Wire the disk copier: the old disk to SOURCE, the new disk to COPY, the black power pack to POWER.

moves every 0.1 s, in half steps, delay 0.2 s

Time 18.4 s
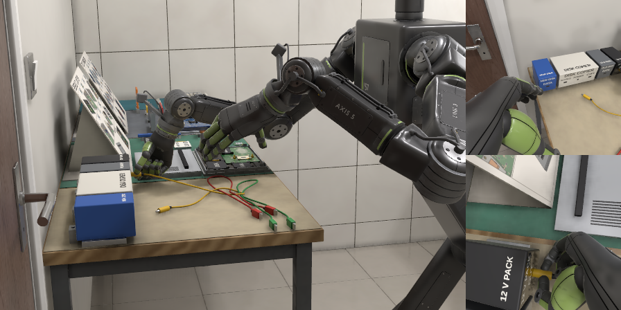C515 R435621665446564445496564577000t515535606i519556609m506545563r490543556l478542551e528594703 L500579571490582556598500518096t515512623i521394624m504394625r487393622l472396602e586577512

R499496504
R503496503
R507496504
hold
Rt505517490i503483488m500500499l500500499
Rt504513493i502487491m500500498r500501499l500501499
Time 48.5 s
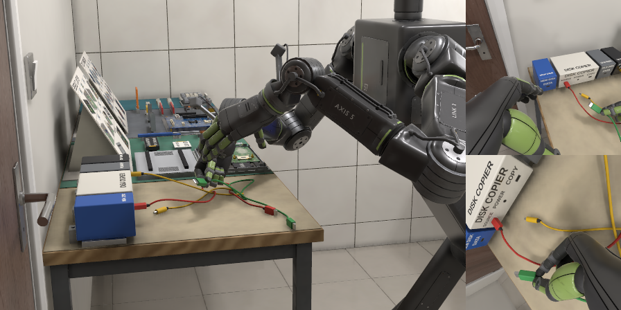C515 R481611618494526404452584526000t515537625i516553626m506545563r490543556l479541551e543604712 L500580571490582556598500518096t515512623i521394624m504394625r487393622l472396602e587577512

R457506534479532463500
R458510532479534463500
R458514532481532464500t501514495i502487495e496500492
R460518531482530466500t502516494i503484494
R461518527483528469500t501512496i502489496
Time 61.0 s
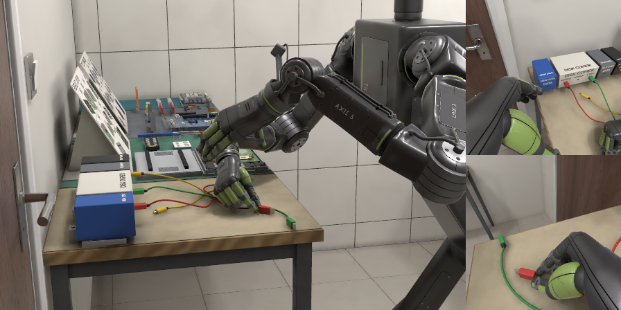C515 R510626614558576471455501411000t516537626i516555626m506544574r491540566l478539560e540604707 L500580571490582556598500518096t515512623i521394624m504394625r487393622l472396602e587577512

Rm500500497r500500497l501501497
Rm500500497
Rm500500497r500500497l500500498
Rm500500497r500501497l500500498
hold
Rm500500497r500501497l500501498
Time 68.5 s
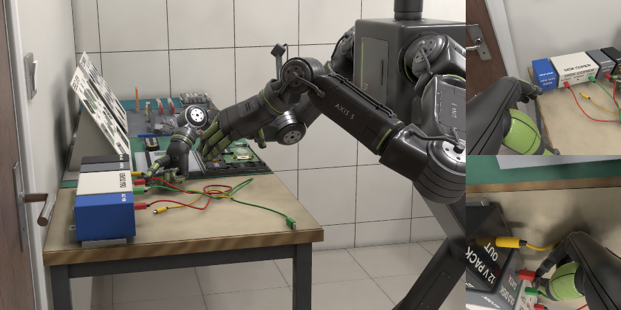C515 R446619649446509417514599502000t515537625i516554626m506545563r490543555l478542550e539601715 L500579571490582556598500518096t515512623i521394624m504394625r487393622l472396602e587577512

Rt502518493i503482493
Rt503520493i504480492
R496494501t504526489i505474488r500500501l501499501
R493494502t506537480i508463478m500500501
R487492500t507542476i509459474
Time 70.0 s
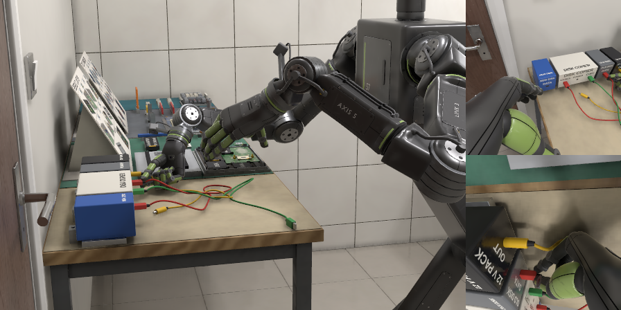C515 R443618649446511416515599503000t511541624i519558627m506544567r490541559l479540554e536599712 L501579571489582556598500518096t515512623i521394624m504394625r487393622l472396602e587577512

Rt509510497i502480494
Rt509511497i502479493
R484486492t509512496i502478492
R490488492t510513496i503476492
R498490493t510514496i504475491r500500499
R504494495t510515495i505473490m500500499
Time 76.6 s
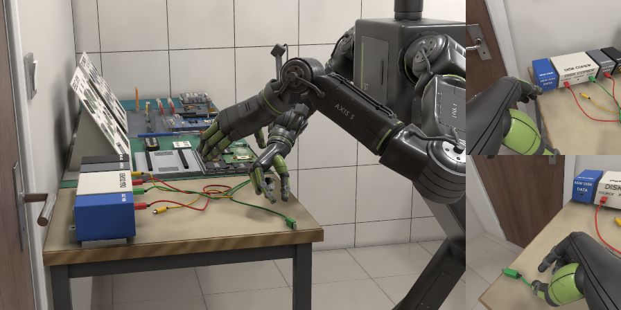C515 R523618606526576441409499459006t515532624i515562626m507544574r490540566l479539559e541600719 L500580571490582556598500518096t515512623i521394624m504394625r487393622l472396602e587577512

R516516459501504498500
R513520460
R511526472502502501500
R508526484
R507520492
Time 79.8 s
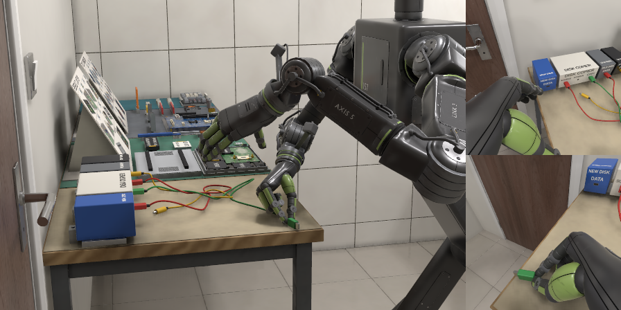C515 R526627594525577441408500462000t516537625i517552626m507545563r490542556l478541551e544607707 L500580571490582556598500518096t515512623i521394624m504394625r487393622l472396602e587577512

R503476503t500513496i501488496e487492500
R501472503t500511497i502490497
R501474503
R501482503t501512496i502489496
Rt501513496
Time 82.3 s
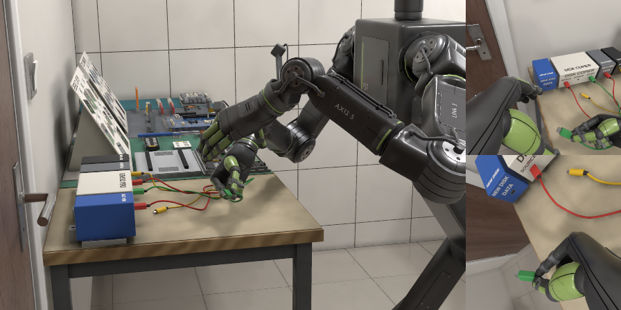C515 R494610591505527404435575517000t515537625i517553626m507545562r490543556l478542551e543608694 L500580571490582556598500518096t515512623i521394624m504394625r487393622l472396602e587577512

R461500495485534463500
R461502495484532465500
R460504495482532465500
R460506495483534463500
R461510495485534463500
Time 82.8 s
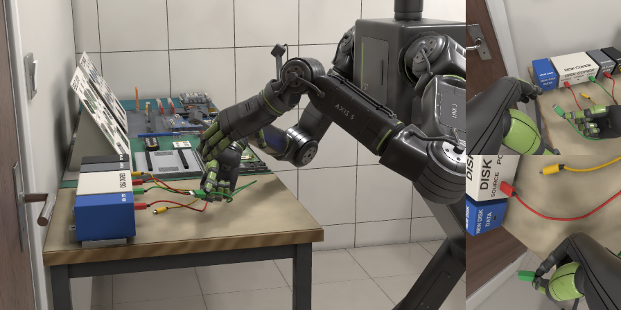C515 R482610589482514403470593519000t515537625i517553626m507545562r490543556l478542551e544609685 L500580571490582556598500518096t515512623i521394624m504394625r487393622l472396602e587577512

R462514494484532465500e488488473
R465516492486530468500e475482492
R463518496487528470500e469478498
R459518497491520478500e468474495
R455518495494512487500e467472491
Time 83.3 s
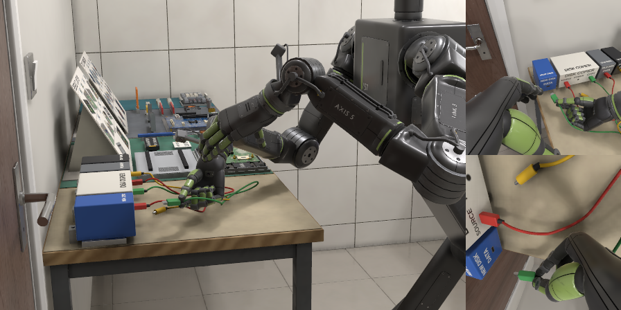C515 R470613587457509410506600507000t515537625i517553626m507545562r490543556l478542551e542607677 L500580571490582556598500518096t515512623i521394624m504394625r487393622l472396602e587577512

R461512495e471474492
R472508497e477480492
R485502499500500500500
R497500501
hold
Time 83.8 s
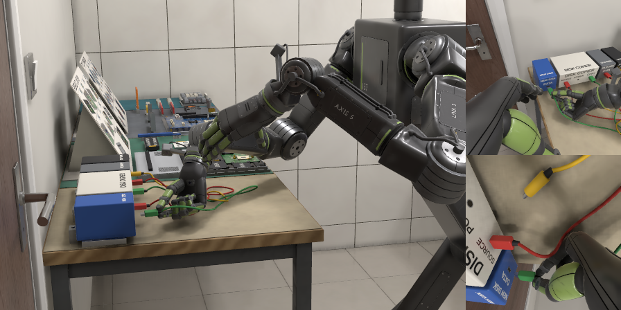C515 R459618586449510415518598501000t515537625i517553626m507545562r490543556l478542551e535601676 L500580571490582556598500518096t515512623i521394624m504394625r487393622l472396602e587577512

hold
R500504500499504502500
R498508499501508504500
R500506500501506504500
hold
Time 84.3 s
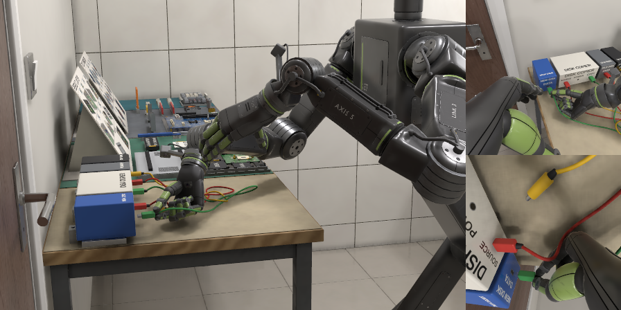C515 R458619585447510416517598500000t515537625i517553626m507545562r490543556l478542551e535601675 L500580571490582556598500518096t515512623i521394624m504394625r487393622l472396602e587577512

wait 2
R499498502
R498498499497500501500e491492503
R496496499
R493498502
R491498501
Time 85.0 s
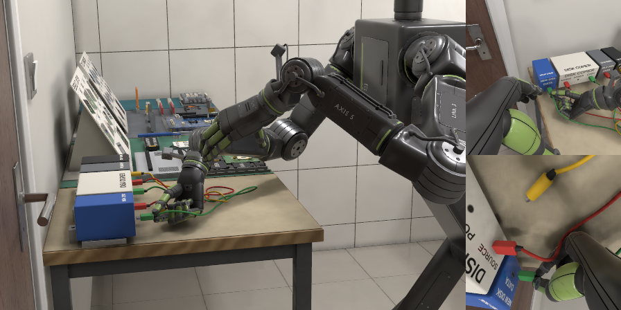C515 R458619585445508417516599500000t515537625i517553626m507545562r490543556l478542551e535601675 L500580571490582556598500518096t515512623i521394624m504394625r487393622l472396602e587577512

R492494499
R492494499500500500500t502514496i502486495
Rt502516495i503484494
Rt503518494i504481493
Rt503519493i504479492
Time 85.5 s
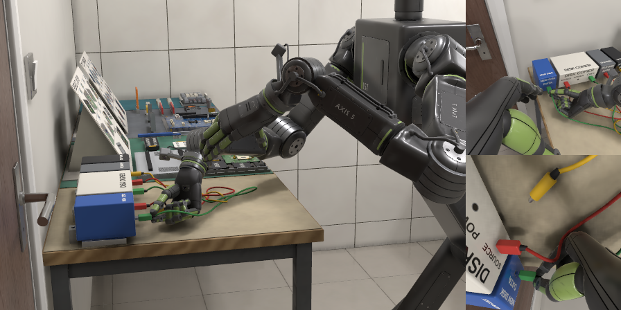C515 R456619585446508416516599500000t514537625i516554626m507545562r490543556l478542551e534600675 L500579571490582556598500518096t515512623i521394624m504394625r487393622l472396602e587577512

R495494503t504521492i505477490
R493492502t506532485i507467483m500500501
R489492501t507541477i509459474e487488502
R485490501t507541476i509458473e482484502
R480488502t507540477i509459474
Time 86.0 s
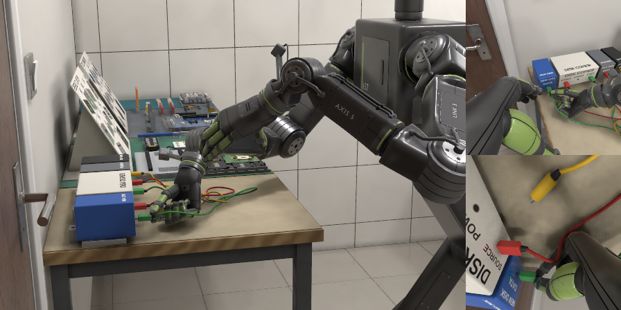C515 R456620585446509416516599500000t513538625i516553626m507545563r490543556l478542551e534599675 L500580571490582556598500518096t515512623i521394624m504394625r487393622l472396602e587577512

R478486501t507535482i508463479
R477484501t506529486i507467483
R473484499t505524490i505472487m500500501r500500501l501499501
R469484498t505520493i505476490m500500502r500499502l501499502e481480494
R473484497t503514495i503482493m500499503r500499503l501499502e481478494
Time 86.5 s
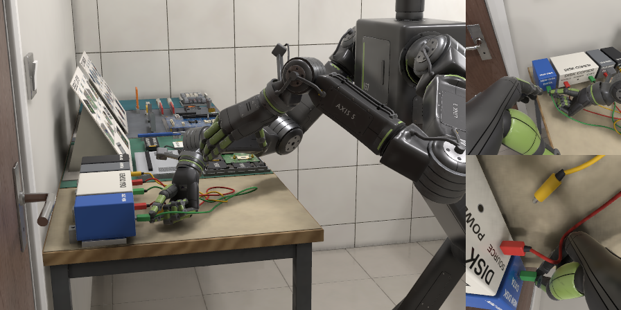C515 R455619585446510416517598500000t512540624i516554626m507545563r490543556l478542551e531597675 L501579571489582556598500518096t515512623i521394624m504394625r487393622l472396602e586577512

R470482496t503508498i502487496m500499503r500499503l500499503e484480490
R468484494m500499504r500499503
Rl500499502
Rm500500503r500500502l501500502
Rt504508498i503483495
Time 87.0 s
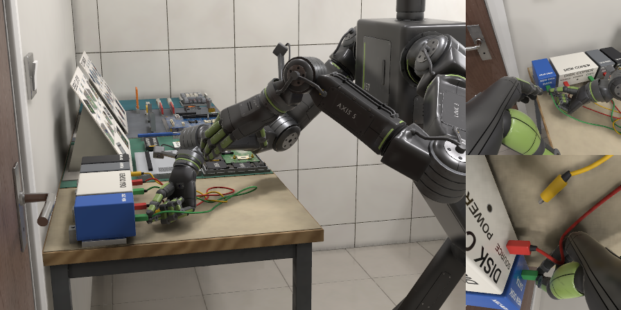C515 R454619585447510416518598501000t511542624i516558627m507544568r490541560l478540555e529595675 L501579571489582556598500518096t515512623i521394624m504394625r487393622l472396602e587577512

Rt504509497i503481494
R477486494t505510497i504480494
R488490498t505511496i504479493m500500499l500500499
R496494499t504509497i503481494r500500499
R500496500t502506498i500484495
R504496501
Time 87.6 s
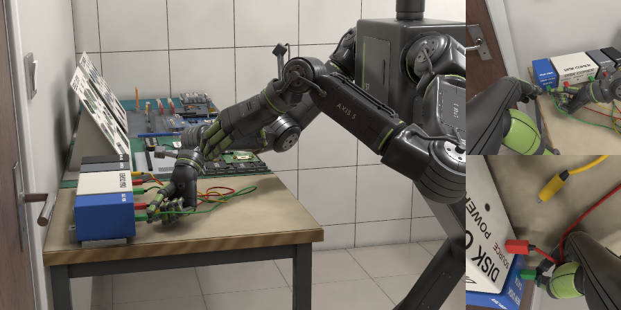C515 R454619585446510416517599500000t514542624i518557627m507544570r490541562l479540556e530596675 L501579571489582556598500518096t515512623i521394624m504394625r487393622l472396602e587577512

Rm500500501r500500501l500500501
hold
hold
hold
Rt502507498i502490497
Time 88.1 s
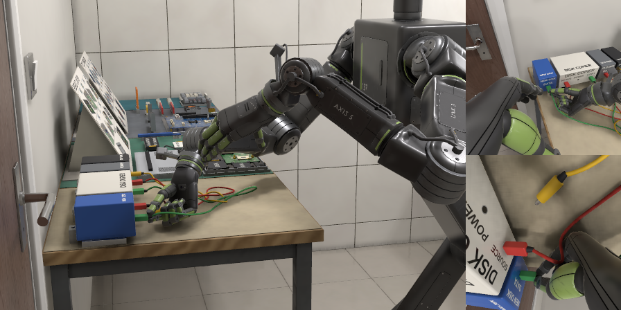C515 R455619585446509417516599500000t513539625i516555626m507543570r490541562l478540556e531598676 L500580571490582556598500518096t515512623i521394624m504394625r487393622l472396602e586577512

Rt502498499i501500499m500500502r500500502l500500501
Rt501488500i499511500m500500503l501499503
Rt501485500i498515499m500500503r500500502
Rt500487500i498516497r500500502l500500502
Ri499509498r500499501
Rt500498500i500503500r500499501l500500501
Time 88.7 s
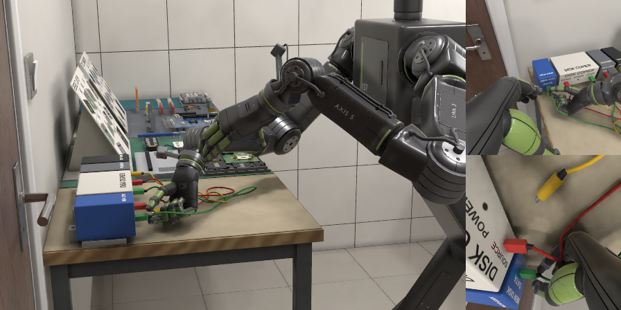C515 R455618585446508416516599499008t515530625i516563626m507543573r490541565l479539559e531598676 L500580571490582556598500518096t515512623i521394624m504394625r487393622l472396602e587577512

Ri500499501
hold
hold
R509496510
R522494522e518520515
R540484532e538538513
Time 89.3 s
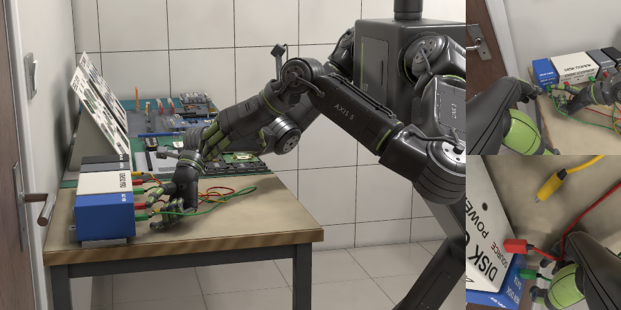C515 R455619585446508416516599499019t515523625i515571626m507543574r490540566l479539560e531598676 L500580571490582556598500518096t515512623i521394624m504394625r487393622l472396602e587577512

R556466536e552546507
R552460532508494509500e540534507
R537466523521484520500e508508513
R518476516529478527500l500500499
R505482510532476530500
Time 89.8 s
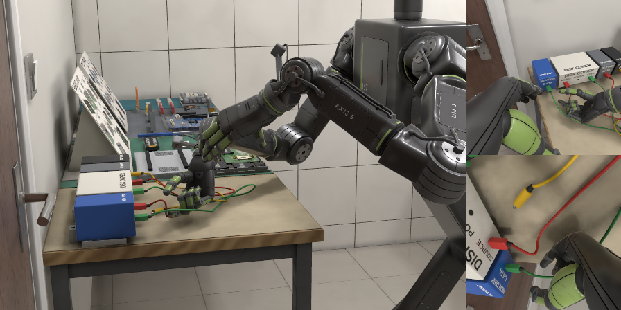C515 R465613592447509416514599502019t515523625i515570626m507543574r490540566l479539560e540606680 L500580571490582556598500518096t515512623i521394624m504394625r487393622l472396602e587577512

R502488511534474530500
R501488515536474531500
R502490520537476529500
R502492520537476527500
R501494523537476527500e470472520
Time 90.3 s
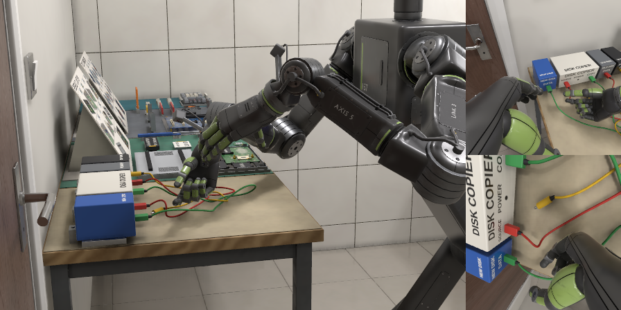C515 R468610595462524411484593532019t515523625i515570626m507543574r490540566l479539559e534602685 L500580571490582556598500518096t515512623i521394624m504394625r487393622l472396602e587577512

R498494525537478527500e471470522
R497494528538478525500
R495494532540478524500
R496496537542478525500
R495494539543478523500
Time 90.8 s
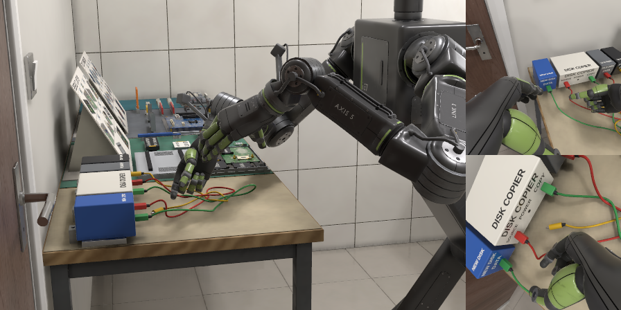C515 R468609601472547416454570554019t515523625i515570626m507543574r490540566l479539559e527595690 L500580571490582556598500518096t515512623i521394624m504394625r487393622l472396602e587577512

R493494540541480522500
R492494544542482520500
R494494544542482518500e480468521
R491494546540484518500e480466521
R492494542537488515500
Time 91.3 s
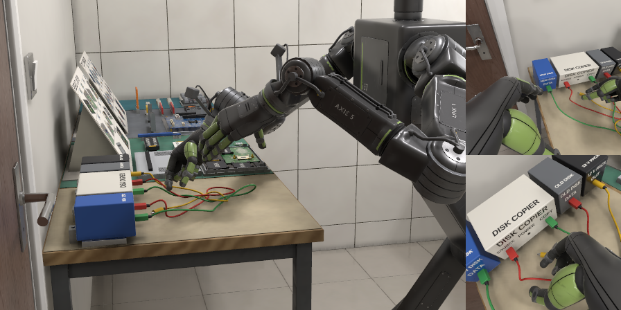C515 R466609612474571435431534564019t515523625i515570626m507543574r490540566l479539559e522588695 L500580571490582556598500518096t515512623i521394624m504394625r487393622l472396602e587577512

R494494536530490512500
R495494528522492510500
R497496522517494506500
R500496513509496503500
hold
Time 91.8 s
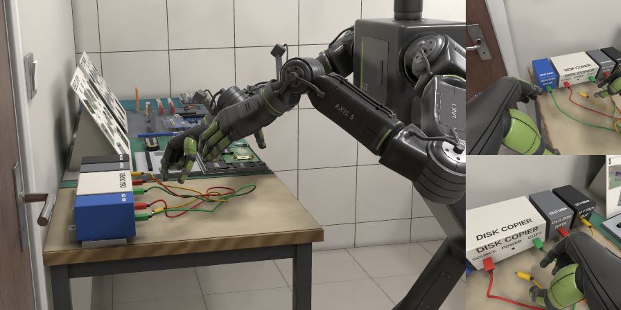C515 R463609623471585456421504562019t515523625i515570626m507543574r490540566l479539559e519581700 L500580571490582556598500518096t515512623i521394624m504394625r487393622l472396602e587577512

R501498503
hold
R501498503
Rt500499500i500502500
Rt500492501i499510501
Rt500479501i500523501
Rt500471499i500526499
Rt500474498i501523497
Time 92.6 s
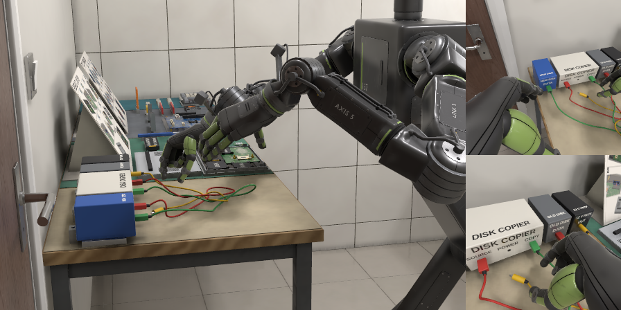C515 R463609624470586459420501560022t515521625i515574626m507543574r490540566l479539559e518581701 L500580571490582556598500518096t515512623i521394624m504394625r487393622l472396602e587577512

Rt501484497
hold
hold
Rt500499500
Rt500515501i500489501
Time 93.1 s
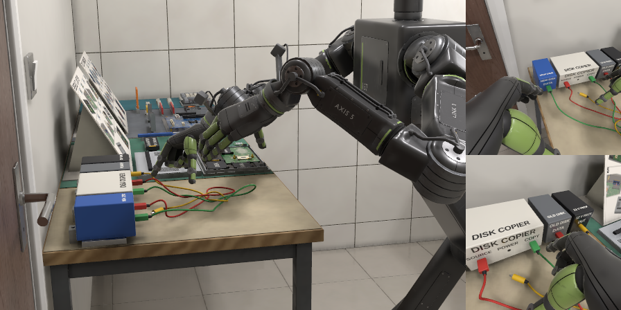C515 R463609624470586459420501560071t515489623i515605624m507543574r490540566l479539559e518581701 L500580571490582556598500518096t515512623i521394624m504394625r487393622l472396602e587577512

R501500503t500517499
R501502503t500514497i500487499
R501504503t500509492i500487489
R499504502502502501500t501511485i501485483
R499506502t501511486i501489485
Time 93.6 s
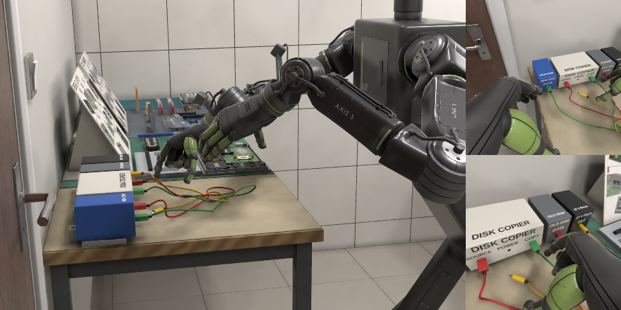C515 R463609624470586459420501560049t516504622i515593625m507543574r490540566l479539559e519581701 L500580571490582556598500518096t515512623i521394624m504394625r487393622l472396602e587577512

R500506500t500511491i501491493
R502508501t500510497i501490499
R499510502t501508499i501495500
R499512502t500505498i500496498m500500499r500500499l500500499
R499512502500502500500t500499500i501496500m500500501r499500500l500500501
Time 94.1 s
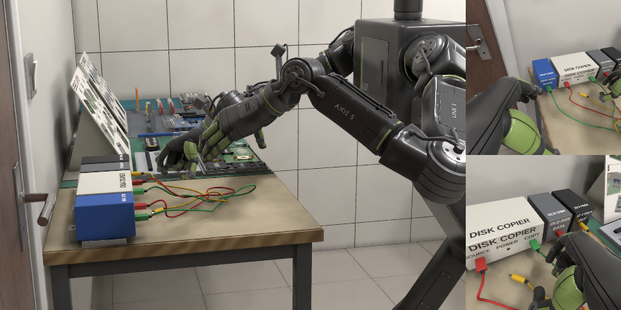C515 R462611624470587460421500561021t516521607i517572608m507543574r490540566l479539559e519582700 L500580571490582556598500518096t515512623i521394624m504394625r487393622l472396602e587577512

R499512502t500502500i500498500l500500501
R499512502t501506498i502489497m500500498r500501498l500500499
R499514502497502501500t500502500i500499500m499500500r501500500l501500500
R497514501t500504499i500496499m500500499l501500499
R497514501500502500500t500500501i499504502m500500501r500500501l500500501
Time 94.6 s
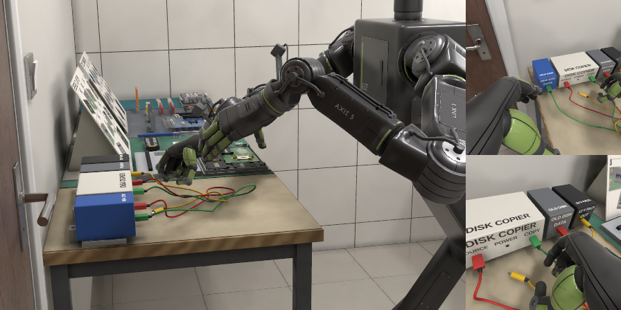C515 R462615624469587461421500562011t517528606i518564606m507543574r490540565l478539559e520583700 L500580571490582556598500518096t515512623i521394624m504394625r487393622l472396602e587577512

R499514502e499500496
R499514502e499498497
R499510502500502500500
R499510502
hold
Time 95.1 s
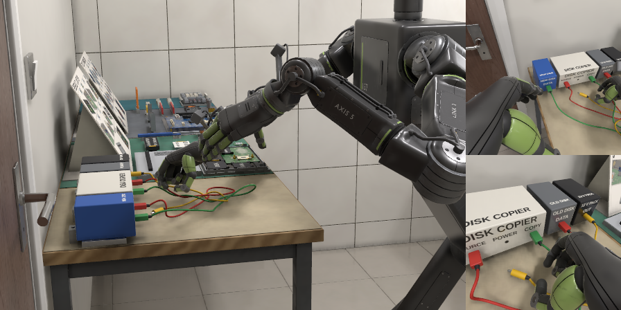C515 R461619624469587461422500563010t517529606i518565608m506543574r490540566l478539560e520584699 L500580571490582556598500518096t515512623i521394624m504394625r487393622l472396602e587577512

R501502503
hold
R501498503
hold
hold
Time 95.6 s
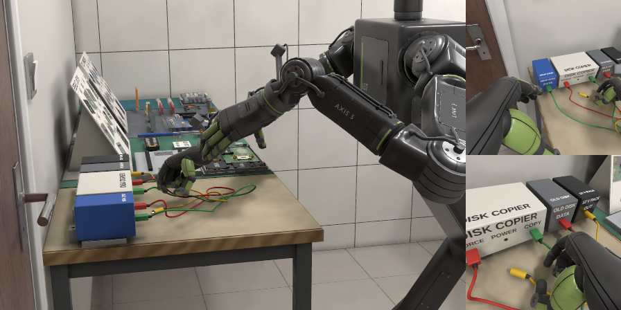C515 R461621624469587461423500563010t517529606i517565608m506543574r490540566l478539560e521585699 L500580571490582556598500518096t515512623i521394624m504394625r487393622l472396602e587577512

hold
R499496502
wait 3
R493504489
R485512476
R480520470
R479524474
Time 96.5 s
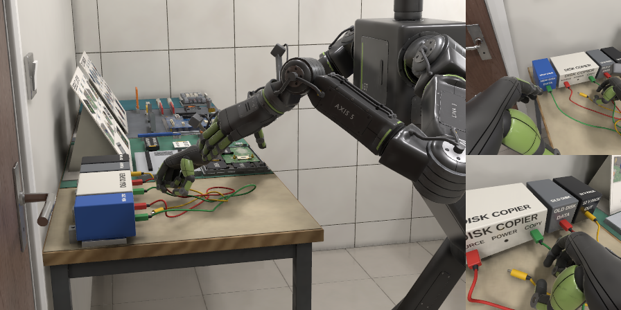C515 R460621623469587461423500564010t517529606i517565608m506543574r490540566l478539560e520585697 L500580571490582556598500518096t515512623i521394624m504394625r487393622l472396602e587577512

R483526482
R492528487
R495524490
R492526491
hold
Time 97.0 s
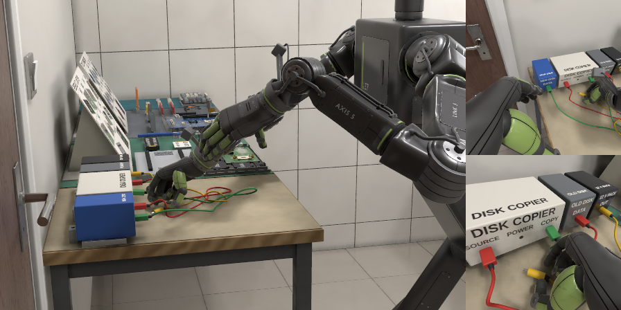C515 R456627618467586462424499564010t517529606i517566608m506543574r490540566l478539560e521586689 L501579571489582556598500518096t515512623i521394624m504394625r487393622l472396602e587577512

Ri500497500
R493520496498494493500i501496500
Ri501495499
R493518496i501494499
R498506499497496495500
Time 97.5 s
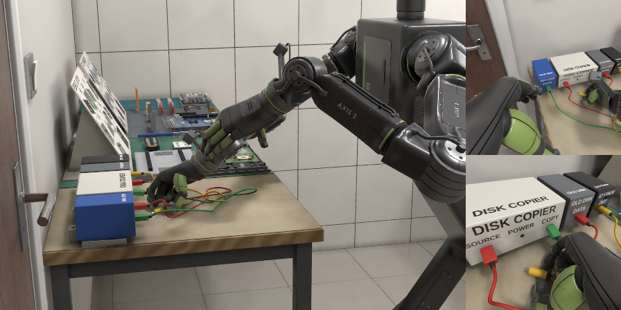C515 R455628617464586463425496566012t517529606i517568608m506543574r490540566l478539560e521587688 L501579571489582556598500518096t515512623i521394624m504394625r487393622l472396602e587577512

R502494501499502497500i501494499
R503488497499510496500e493490489
R503480492498516493500
R501478492496516492500
R502482494497514495500
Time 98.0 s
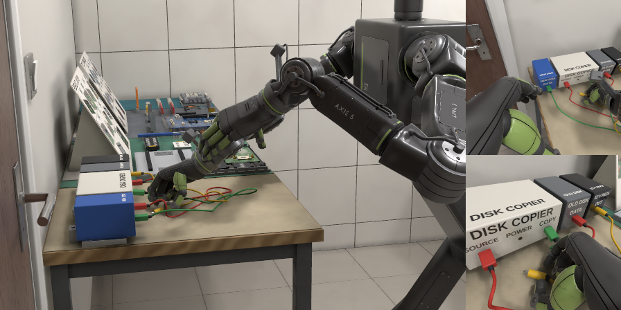C515 R455626617462586465428496569009t517529606i518564608m506543574r490540566l478539560e521586687 L500580571490582556598500518096t515512623i521394624m504394625r487393622l472396602e587577512

R502490501499510496500i500501500
Ri499503500
hold
hold
hold
